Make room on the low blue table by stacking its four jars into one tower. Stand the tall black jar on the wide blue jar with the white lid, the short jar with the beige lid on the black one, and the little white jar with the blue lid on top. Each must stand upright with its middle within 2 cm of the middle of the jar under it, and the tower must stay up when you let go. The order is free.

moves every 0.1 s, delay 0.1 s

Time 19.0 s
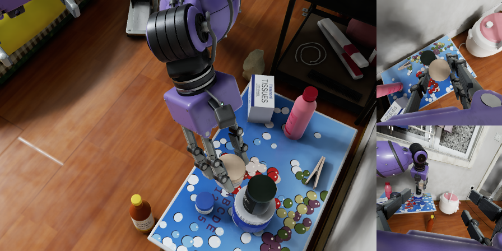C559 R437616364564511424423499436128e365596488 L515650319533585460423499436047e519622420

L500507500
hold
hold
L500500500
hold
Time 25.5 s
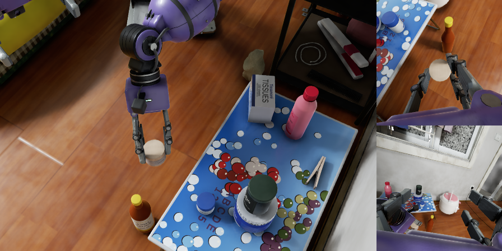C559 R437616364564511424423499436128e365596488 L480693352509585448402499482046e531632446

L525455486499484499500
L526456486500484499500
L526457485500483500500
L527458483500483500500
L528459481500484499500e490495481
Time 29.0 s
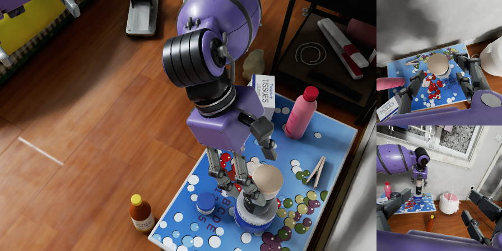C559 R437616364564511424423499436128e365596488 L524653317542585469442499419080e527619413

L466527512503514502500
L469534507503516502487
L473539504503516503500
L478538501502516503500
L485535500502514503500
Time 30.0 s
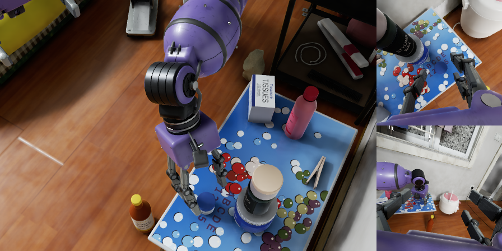C559 R437616364564511424423499436128e365596488 L506681320523590463415500447067e526623420

hold
hold
L501506499
L502513498
L502518497
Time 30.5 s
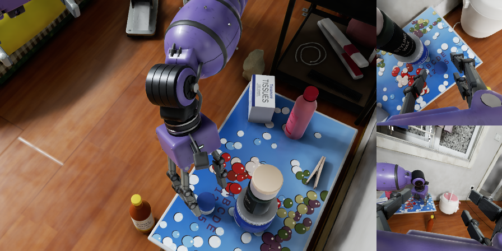C559 R437616364564511424423499436128e365596488 L506683320523590463415500447067e526623419

L502519497500499499500
L502515498
L500509500500500500460
L500504500500500501460
L500502500500500501460
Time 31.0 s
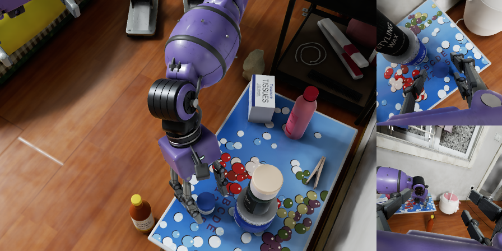C559 R437616364564511424423499436128e365596488 L507690319524590463416500446067e526622418

hold
L500501500500500500468
L500500500
hold
hold
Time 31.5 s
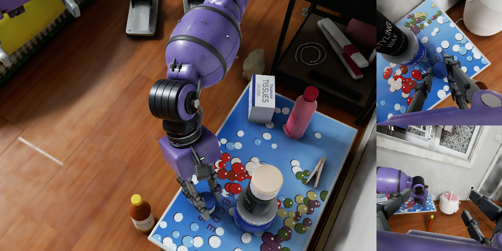C559 R437616364564511424423499436128e365596488 L507690319524590463416500446031e526622418

hold
hold
hold
L501492500e498501503
L501480500
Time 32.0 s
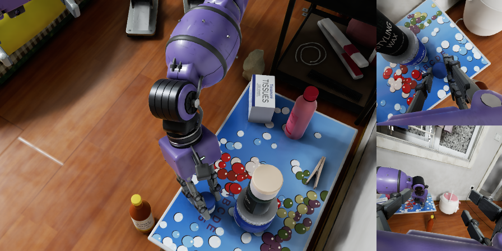C559 R437616364564511424423499436128e365596488 L507690319524590463416500446031e526622418

L500464499499497500500
L501452499500494500500
L503446499500493500500
L504445498500493500500
L506445498500492499500e494492487
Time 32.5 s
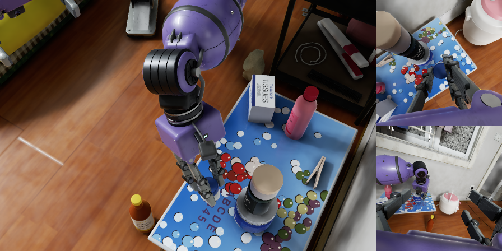C559 R437616364564511424423499436128e365596488 L508664319526590465421499439029e526621417

L509445498500491499500e493490484
L514447497501491500500e497489482
L519450496501492500500
L527461495500493499500
L533476494500493499500
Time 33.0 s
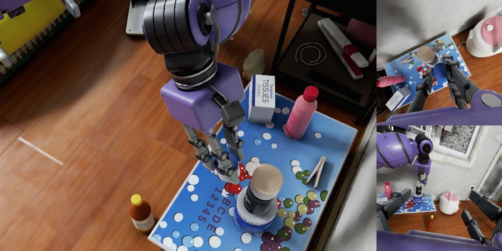C559 R437616364564511424423499436128e365596488 L517638317532590469431499428029e526616408

L534494493500494500500
L531507494500496500500
L523511496
L514508498
L505504499
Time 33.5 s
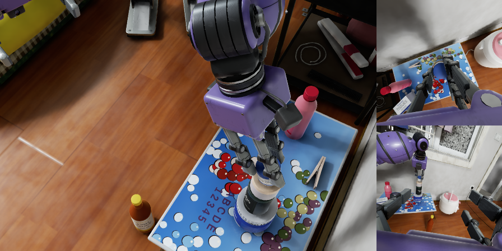C559 R437616364564511424423499436128e365596488 L531639314533590472436500423029e533616407

L501501500
hold
hold
L500500500502500504500
L501500499504500508500
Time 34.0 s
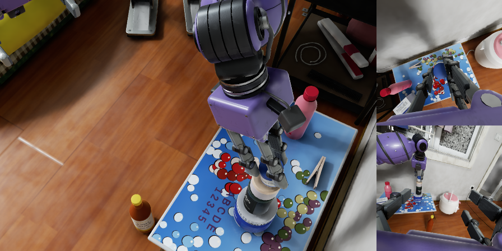C559 R437616364564511424423499436128e365596488 L531640314531591472436499424029e533615407

L502501499506500512500
L502502499507500514500
L502501499506500513500
L502500500504499511500e498494493
L501500500502500506500
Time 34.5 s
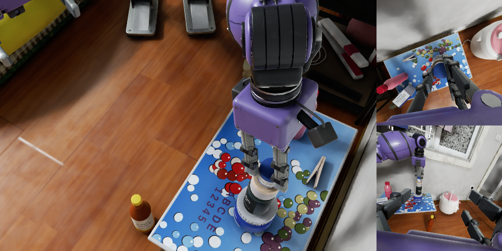C559 R437616364564511424423499436128e365596488 L532640314510598483437493423029e533612402

hold
hold
L501501500
L501503500500500500540
L501503500500500500540
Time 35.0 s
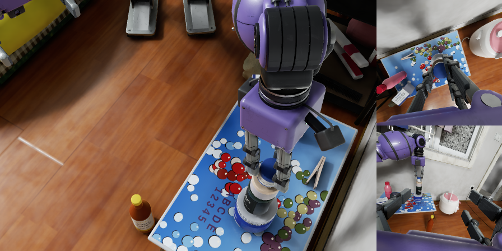C559 R437616364564511424423499436128e365596488 L532641314508598483437492423029e533612402

L500502500500500500540
L500502500500500500540
L500502500501500500540
L500500500500500500538
L500499500
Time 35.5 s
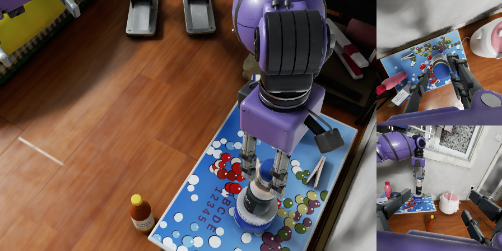C559 R437616364564511424423499436128e365596488 L533641314508598484436492423068e533612402

hold
hold
hold
hold
L496493503500500499500
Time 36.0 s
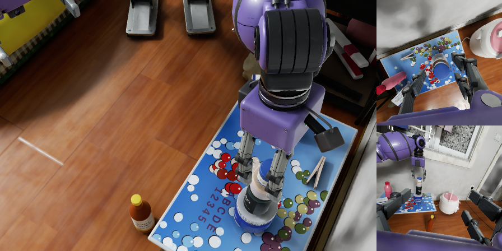C559 R437616364564511424423499436128e365596488 L533641314508598483436492423072e533612402

L491484508499500497500
L484477515496500492500
L477474521493500487500
L471476524491500484500e482513518
L470480524491500484500e468513521
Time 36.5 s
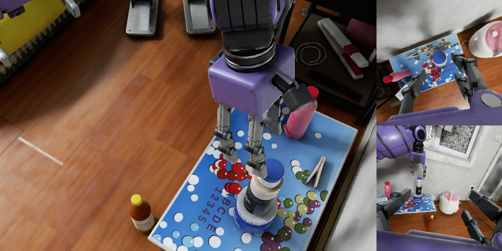C559 R437616364564511424423499436128e365596488 L525631321522594475436495424072e530615406

L472487523493499486500e466511521
L475491520494499488500e474508518
L482494513496500491500e483505514
L489497508498500494500e488502509
L496499504e493501504
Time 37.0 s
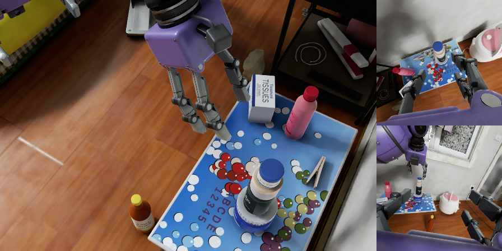C559 R437616364564511424423499436128e365596488 L512625332542583464435500424072e516620417

hold
hold
hold
hold
hold
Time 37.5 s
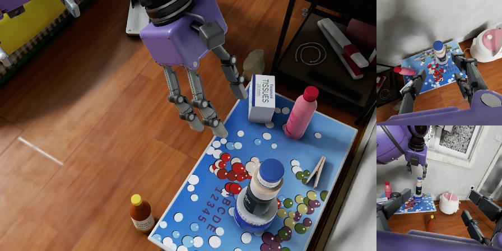C559 R437616364564511424423499436128e365596488 L511625332543583464436500424072e515620417

hold
hold
hold
hold
hold
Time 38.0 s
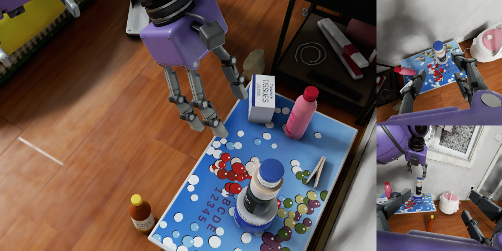C559 R437616364564511424423499436128e365596488 L511625332543583464436500424072e515620417

hold
hold
hold
hold
hold
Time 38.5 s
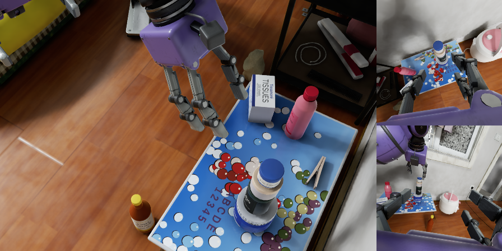C559 R437616364564511424423499436128e365596488 L511625332543583464436500424072e515620417

done
